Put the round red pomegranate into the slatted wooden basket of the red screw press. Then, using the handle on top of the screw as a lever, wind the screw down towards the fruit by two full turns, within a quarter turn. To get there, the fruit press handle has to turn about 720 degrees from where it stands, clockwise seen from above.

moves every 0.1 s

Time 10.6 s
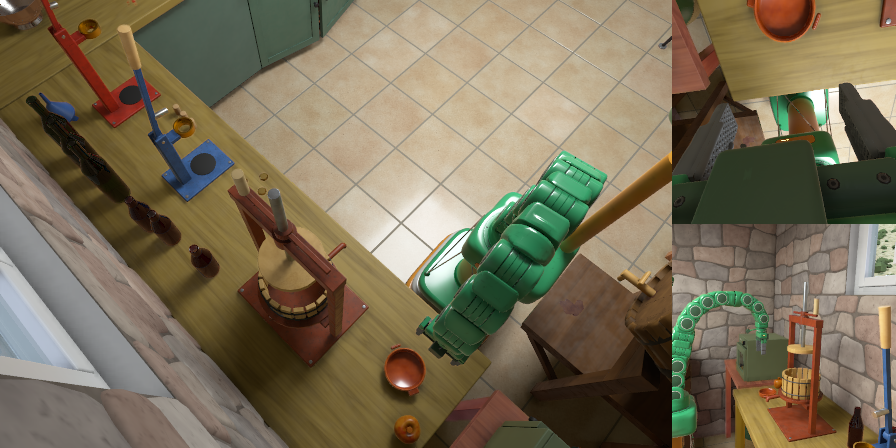C566 R562781296500600499426500567094e604694347

hold
R499507494498499502500
R499517485495498505500
R499527477492498507500
R498533470489497510500
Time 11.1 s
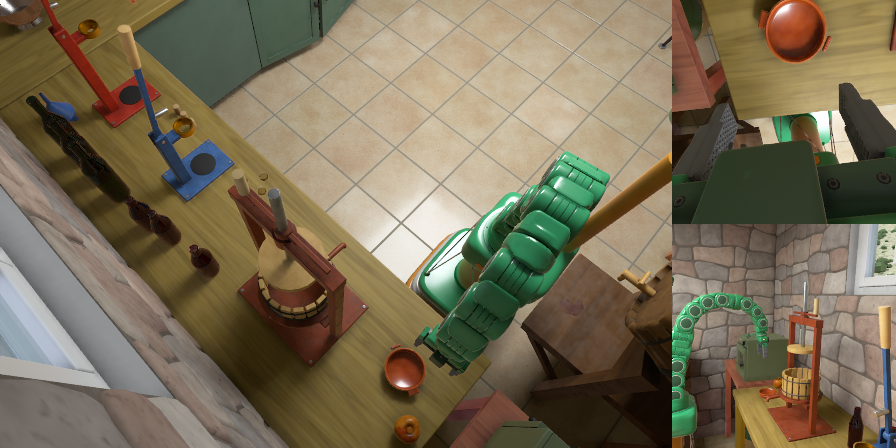C566 R561790289492599491424500565094e606696345

R497535466487496511500
R498536466487496511500
R499537467486497510500
R498537467486497510500
R497538471487497509500
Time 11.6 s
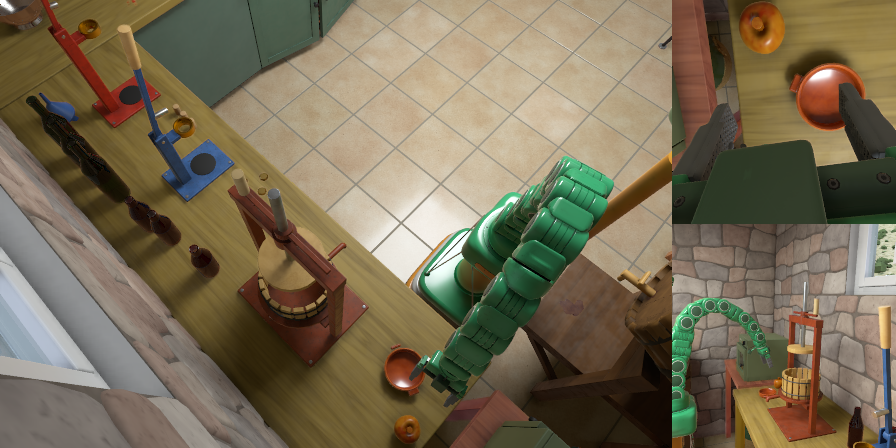C566 R560810271475591468420500560094e609706338

R496538473488497509500
R496539478489497508500
R494539480489497507500
R494534485491497506500
R495526489493498505500
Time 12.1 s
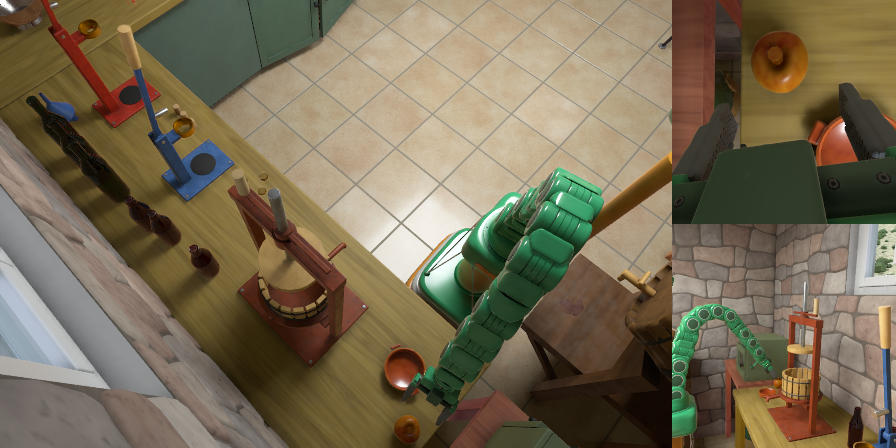C566 R557829260467581451417500556094e604721329

R497516494495499503500
R499507498
hold
hold
R500502499
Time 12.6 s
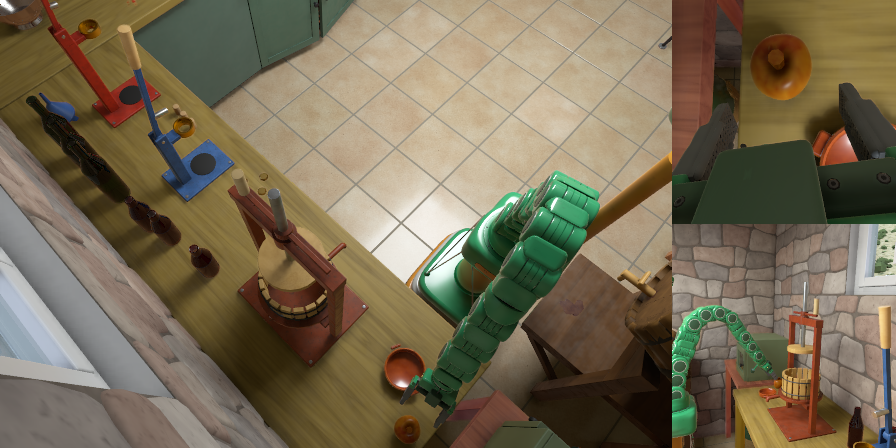C566 R557832259466579449417500556094e603724327

R495509493
R490516485
R487520480
R487520479500500500489
R488519481
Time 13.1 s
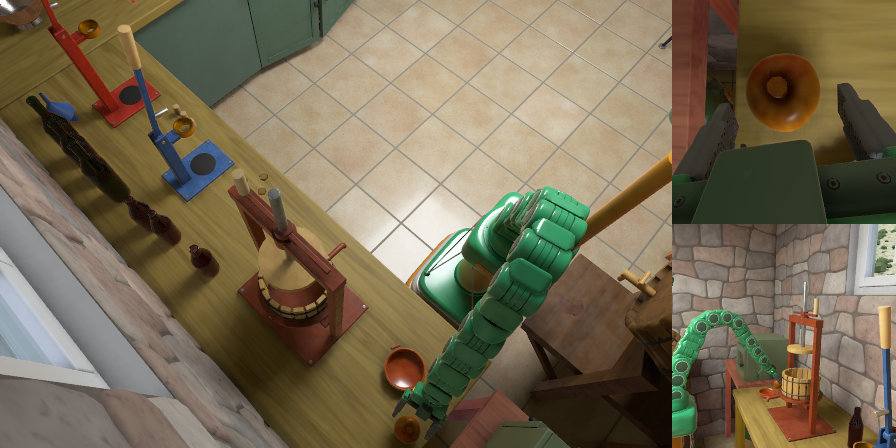C566 R551842251466579449417500556085e597732318

R490514484
R494508491
R498503497
hold
R500499500500500501480
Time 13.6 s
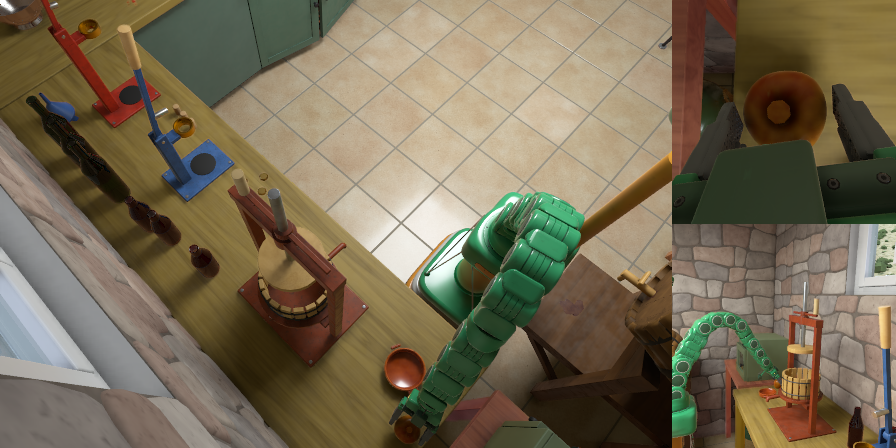C566 R549845248466579449417500556082e594736314

hold
hold
hold
hold
R500500500500500500493
R500500500500500500504
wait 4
R504487506
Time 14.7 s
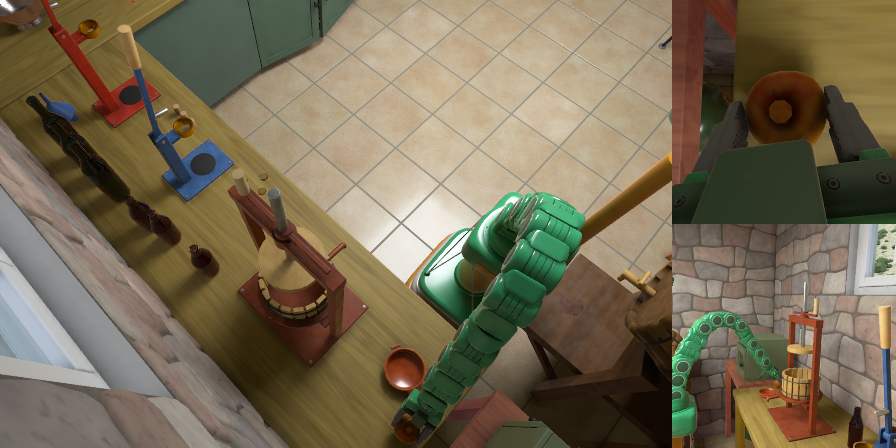C566 R549845248465579449417500556070e595736314

R507474513
R506466521499502500500
R502464529499504500500
R496467538499506500500
R489473545499508501500
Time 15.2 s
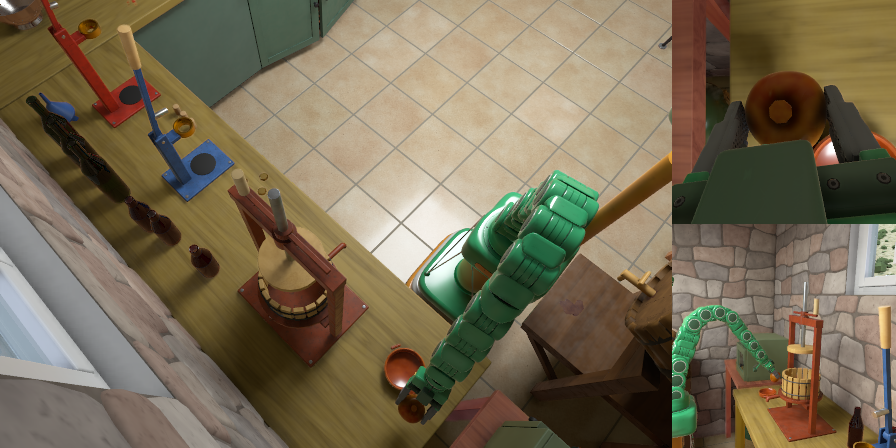C566 R550827263462577450421501561070e601723328

R485478550499509501500
R483482553500510501500
R482481552499511502500
R482482553499511502500
R482483553499511501500
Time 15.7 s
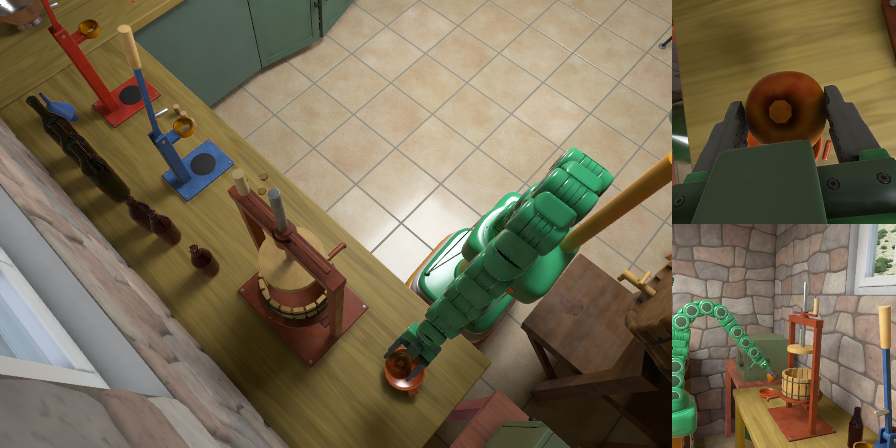C566 R541818290451575456433500574070e605715347

R482482553499511501500
R482482553499510502500
R482481553499510502500
R482482553500511502500
R482483553500511502500
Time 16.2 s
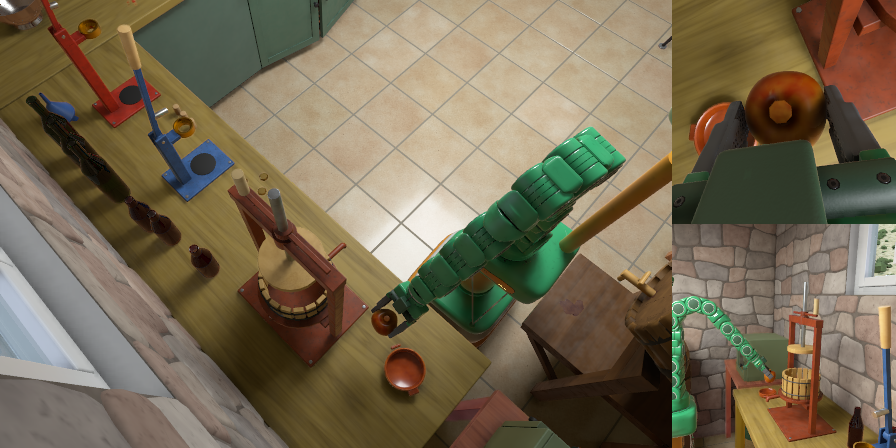C566 R531809318442573464448500585070e609709365

R483482554499511502500
R483481554499511502500
R482481552500511502500
R482479551500511502500
R482470546499510503500
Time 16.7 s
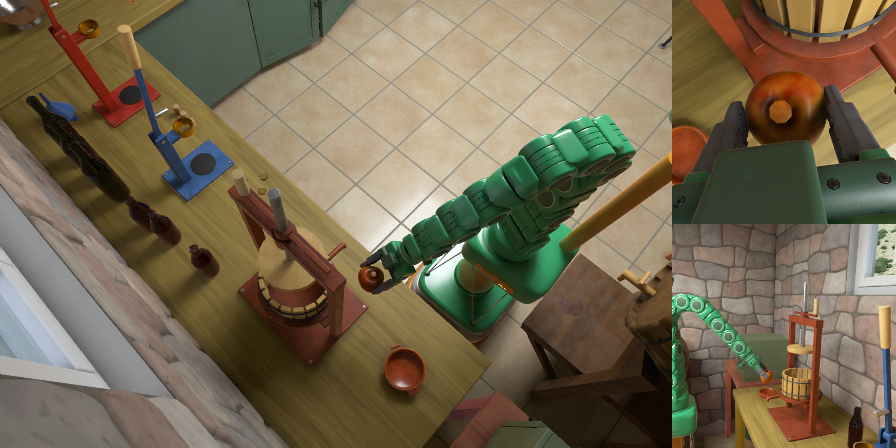C566 R522798346434570475465500594070e612705379

R482461538499508504500
R483454526499505504500
R486451514499503504500
R488454505499502504500
R493465501499501503500
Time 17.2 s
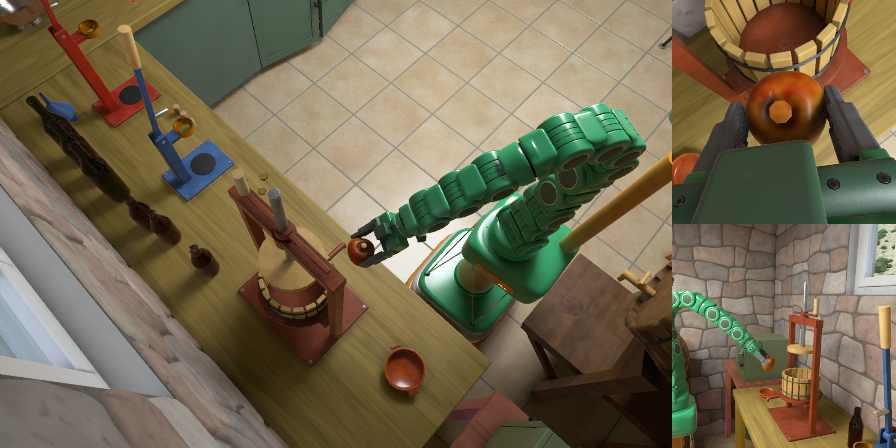C566 R514775356428566478471500596070e619697387

R496481499
R498492499
R500498500500500501500
hold
R498499500500500501500
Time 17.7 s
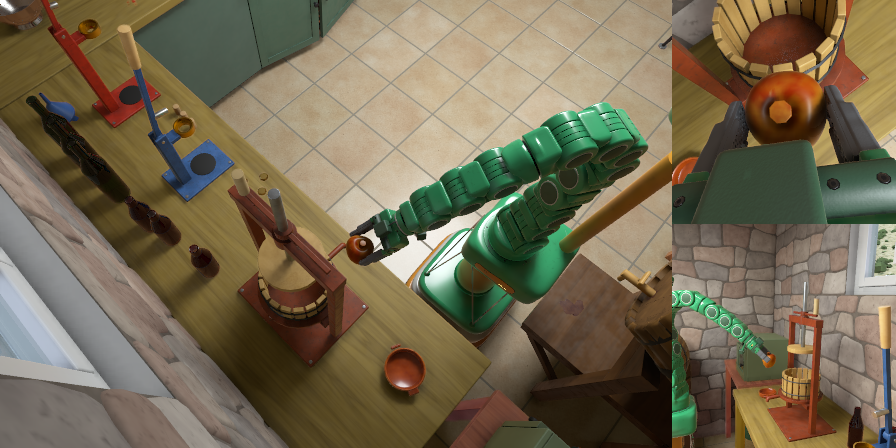C566 R514772355427564478471500596070e621696387

R487498497499500503500
R475497493498500505500
R465497490498500508500
R460498489498500509500
R461502489497500507500
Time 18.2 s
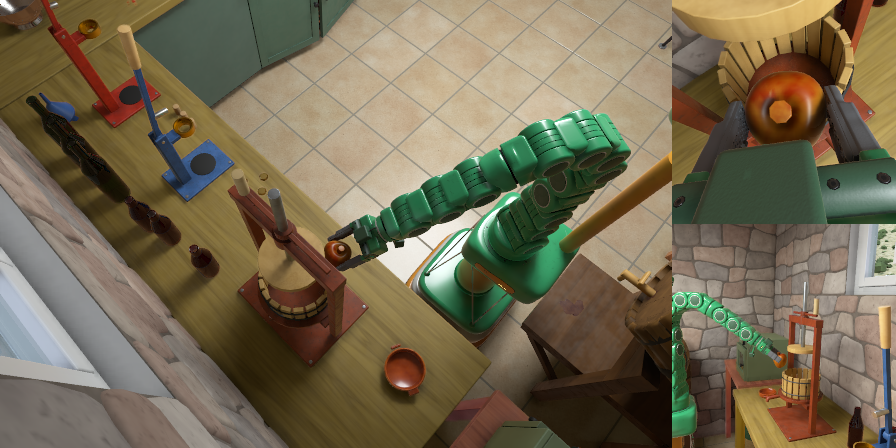C566 R497771351420555476471500596070e609698384

R464507490498500505500
R467513491
R471517492500500501500
R476522493500500498500
R480524494501500496500
